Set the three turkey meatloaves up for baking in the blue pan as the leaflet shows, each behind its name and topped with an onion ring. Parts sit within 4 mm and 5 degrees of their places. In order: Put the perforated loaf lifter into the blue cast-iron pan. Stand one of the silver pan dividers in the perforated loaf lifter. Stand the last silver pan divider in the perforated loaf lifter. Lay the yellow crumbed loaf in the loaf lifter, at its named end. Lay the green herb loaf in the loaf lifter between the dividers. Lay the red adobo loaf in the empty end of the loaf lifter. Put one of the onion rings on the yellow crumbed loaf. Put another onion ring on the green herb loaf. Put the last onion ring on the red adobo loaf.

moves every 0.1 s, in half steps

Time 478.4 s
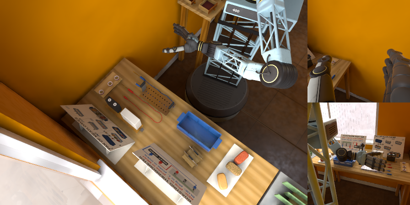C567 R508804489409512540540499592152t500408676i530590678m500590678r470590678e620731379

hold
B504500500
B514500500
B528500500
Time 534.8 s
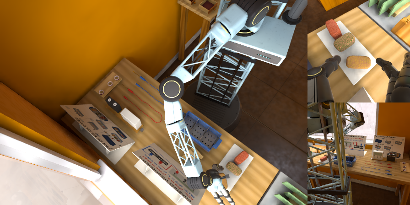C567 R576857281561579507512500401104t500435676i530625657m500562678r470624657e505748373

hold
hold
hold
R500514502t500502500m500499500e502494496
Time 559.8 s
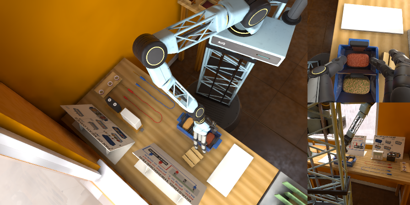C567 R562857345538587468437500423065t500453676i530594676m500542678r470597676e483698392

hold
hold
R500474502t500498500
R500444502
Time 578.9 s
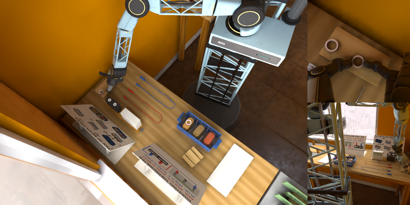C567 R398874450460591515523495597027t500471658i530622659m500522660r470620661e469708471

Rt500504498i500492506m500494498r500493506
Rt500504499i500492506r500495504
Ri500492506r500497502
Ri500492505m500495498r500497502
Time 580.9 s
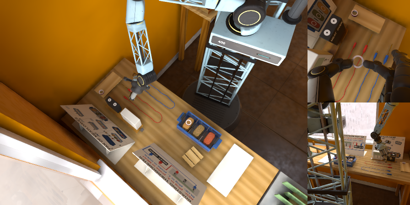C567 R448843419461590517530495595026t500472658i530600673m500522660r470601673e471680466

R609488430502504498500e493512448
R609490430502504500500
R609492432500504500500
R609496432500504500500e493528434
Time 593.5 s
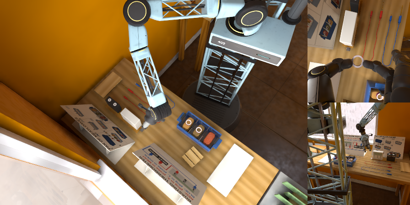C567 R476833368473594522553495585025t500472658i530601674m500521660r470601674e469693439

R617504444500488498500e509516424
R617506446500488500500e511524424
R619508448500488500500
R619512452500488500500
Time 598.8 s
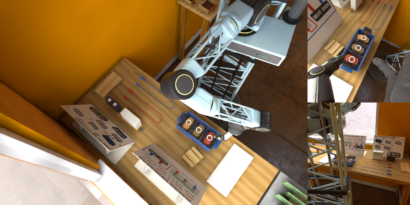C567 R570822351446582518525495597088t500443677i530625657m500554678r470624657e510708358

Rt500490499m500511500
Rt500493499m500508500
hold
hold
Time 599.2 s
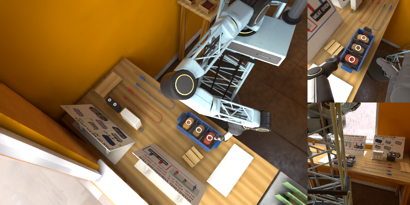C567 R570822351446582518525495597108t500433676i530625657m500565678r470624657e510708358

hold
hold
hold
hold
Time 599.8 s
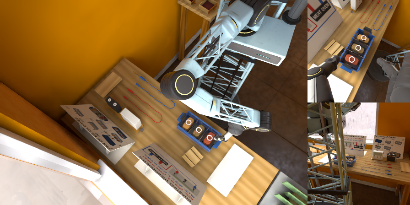C567 R570822351446582518525495597109t500433676i530625657m500565678r470624657e510708358

done
